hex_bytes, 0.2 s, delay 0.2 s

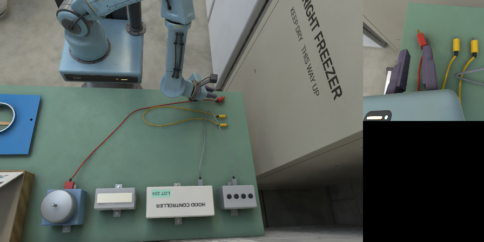R 219 788 455, 86 50 13, 24 -18 -95, 21. Camera 1653, 11 91 39, 99 -12 0

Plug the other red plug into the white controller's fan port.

82C8168958247FE80BB48
